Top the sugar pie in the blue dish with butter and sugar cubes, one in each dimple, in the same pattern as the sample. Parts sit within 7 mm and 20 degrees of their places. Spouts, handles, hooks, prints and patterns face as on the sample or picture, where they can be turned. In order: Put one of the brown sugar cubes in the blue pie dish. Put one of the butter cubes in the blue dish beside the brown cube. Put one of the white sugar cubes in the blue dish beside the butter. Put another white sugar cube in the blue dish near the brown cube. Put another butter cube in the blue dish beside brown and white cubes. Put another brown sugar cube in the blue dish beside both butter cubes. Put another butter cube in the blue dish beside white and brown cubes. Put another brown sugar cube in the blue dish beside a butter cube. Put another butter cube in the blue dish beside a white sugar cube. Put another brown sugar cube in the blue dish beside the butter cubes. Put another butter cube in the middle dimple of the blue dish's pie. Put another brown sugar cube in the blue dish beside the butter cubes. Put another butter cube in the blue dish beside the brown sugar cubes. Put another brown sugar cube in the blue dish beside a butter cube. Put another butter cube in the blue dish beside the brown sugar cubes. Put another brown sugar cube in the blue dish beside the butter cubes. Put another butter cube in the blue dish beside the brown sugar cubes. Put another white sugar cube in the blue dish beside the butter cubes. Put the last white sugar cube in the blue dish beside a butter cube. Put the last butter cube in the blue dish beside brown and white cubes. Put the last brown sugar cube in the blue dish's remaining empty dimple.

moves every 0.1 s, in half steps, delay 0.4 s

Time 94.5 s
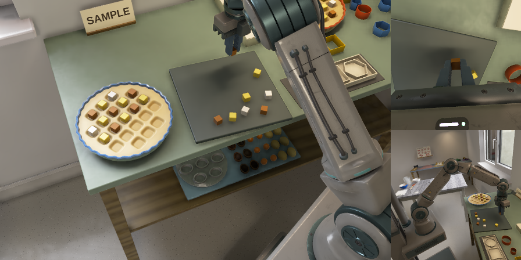C554 R527690449500600499583500556017e535595372

R418498421498488499500
R416500420499490502500
R416500420499490502500e476492448
R416500420500488500500
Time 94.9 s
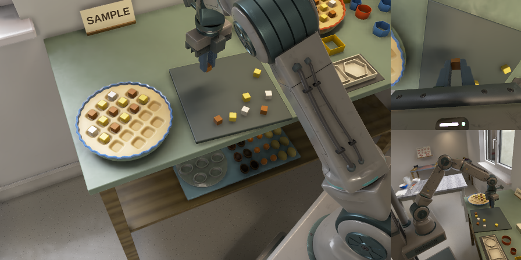C554 R510689432500600500578500563017e530588359

R416504420500488500500
R416504420499488502500
R418504421499488502500
R418506421500488500500
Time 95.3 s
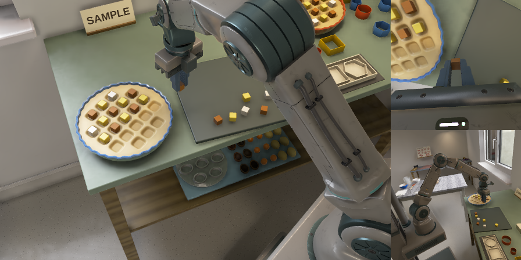C554 R492688415500600499572500569017e525586348

R420508422500488500500
R425510429500490500500e470518463
R439512441499490502500e473518469
R453514453499488502500
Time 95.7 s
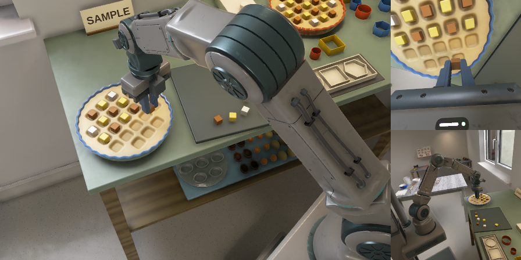C554 R474689398500600499566501575017e521586338

R470516472500490500500
R484516484500494500500
R492510493
hold
